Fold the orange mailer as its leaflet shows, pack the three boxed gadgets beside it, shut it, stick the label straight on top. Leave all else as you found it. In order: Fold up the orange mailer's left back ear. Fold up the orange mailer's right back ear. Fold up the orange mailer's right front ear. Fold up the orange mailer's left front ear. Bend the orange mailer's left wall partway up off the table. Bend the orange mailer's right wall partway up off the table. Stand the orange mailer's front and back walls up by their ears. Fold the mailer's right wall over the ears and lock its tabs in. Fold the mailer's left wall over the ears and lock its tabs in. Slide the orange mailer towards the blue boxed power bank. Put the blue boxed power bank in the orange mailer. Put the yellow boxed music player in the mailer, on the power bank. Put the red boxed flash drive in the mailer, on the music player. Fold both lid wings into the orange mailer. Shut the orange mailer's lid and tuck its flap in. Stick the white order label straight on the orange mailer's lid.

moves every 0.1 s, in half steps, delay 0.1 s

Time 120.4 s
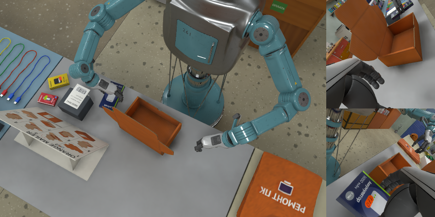C567 R436805398501600501589500454069t515506625i521589626m504590625e423759475 L540796333500600500599500512054t515488625i521419626m504419625e623762371

R570468486501562496500e492502542
R565474478501562496500
R560478472501562498500
R557482469501562498500
R556486464501562498500
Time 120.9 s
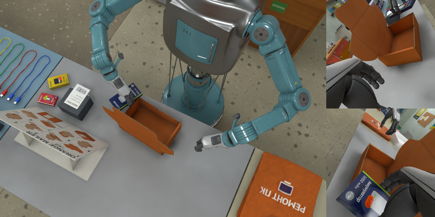C567 R454799390503600501545500411069t515506625i521589626m504590625e423761480 L540796333500600500599500512054t515488625i521419626m504419625e623761371

R554492459500562500500
R551494454499562502500
R548496451499562502500
R547500448499564502500
R546506444499564502500
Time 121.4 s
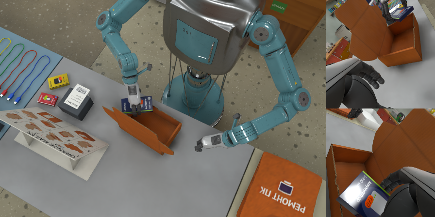C567 R466798379502600500495500400069t515506625i521589626m504590625e433769465 L540796333500600500599500512054t515488625i521419626m504419625e623761371

R547510442499562502500
R545520441501562503500
R541534446501558503500
R527560465501538503500
R511584485499518502500
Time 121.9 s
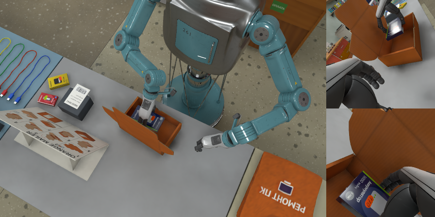C567 R477806365500600500447500415069t515506625i521589626m504590625e453774448 L540796333500600500599500512054t515488625i521419626m504419625e623761371

R501594496
R498590499500500500500
R497570501e506512513 L500500500
R499544502
R499520502
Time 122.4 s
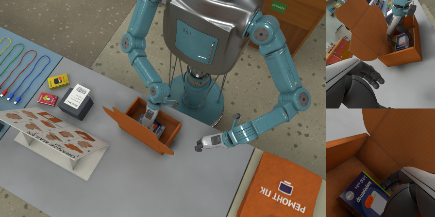C567 R477826365500600500445500416069t515506625i521589626m504590625e457779451 L540796333500600500599500512054t515488625i521419626m504419625e623761371

Rt499519499
R500502500
hold
Rt500514499i500490500m501494499 L500494500
Rt500505500i500497500m500498500 L500462500
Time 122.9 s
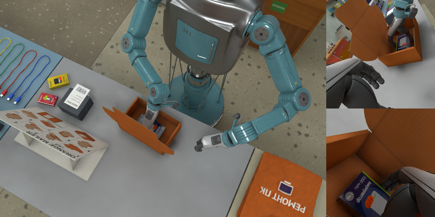C567 R477826365500600500445500416069t515506625i521589626m504590625e457779451 L540796333500600500599500512054t515488625i521419626m504419625e623761371

R500500500t501500500i500501500m500501500 L498426499
R500498500t501499500i500502500m500502500 L498408499
R500496500t501499500i500502500m500502500 L500412500
R500486500t500498500i500502500m500502500 L500446500
R500468500t500494500i500506500m500505500 L500480500
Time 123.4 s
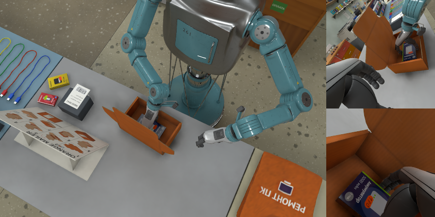C567 R477825365500600500445500416075t515503624i522592625m504593625e457779451 L540776333500600500599500513054t515488625i521419626m504419625e622755366

R500434500t500492500i500506500m500506500 L500498500
R497404501t500494500m500504500
R485396512502496501500e467472487
R468408527501492503500e453472503
R441440550503486505500e437482538
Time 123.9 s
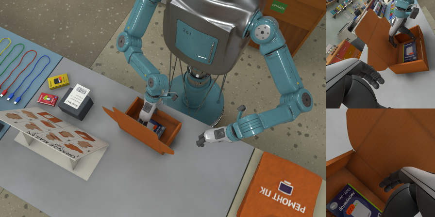C567 R474803367499600500447500415088t515495624i522598625m504598625e450774449 L540776333500600500599500512054t515488625i521419626m504419625e621755366

R419472570504482506500e423488571
R407488576504480506500e417486588
R403488573503478505500
R400488570503478505500
R400488565504478506500
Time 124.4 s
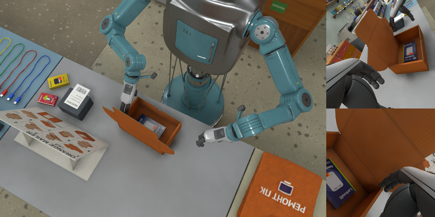C567 R450797387494600501464499407088t515495624i522598625m504598625e430769472 L540776333500600500599500512054t515488625i521419626m504419625e621755366

R397488562504478506500
R393488559502478507500
R392490556500478506500
R391488554502476507500
R390488551502476507500
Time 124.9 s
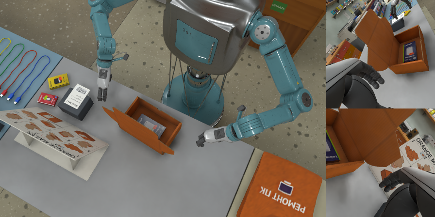C567 R418794404486599501488500401088t515495624i522598625m504598625e419755497 L540776333500600500599500512054t515488625i521419626m504419625e621755366

R388490549500478506500
R389490547500478506500
R388490544500476506500
R387490542500476506500
R387490542500476506500
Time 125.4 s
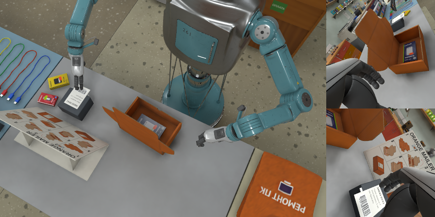C567 R391791415482598498507499400088t515495624i522598625m504598625e417744508 L540776333500600500599500512054t515488625i521419626m504419625e621755366

R387490542500474506500
R387490542500474506500
R390490539500476506500
R395490536502478507500
R430494525500484506500
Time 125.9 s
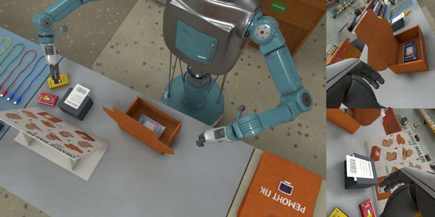C567 R361788426478597493528499404088t515495624i522598625m504598625e415744497 L540776333500600500599500512054t515488625i521419626m504419625e621755366

hold
hold
hold
hold
hold
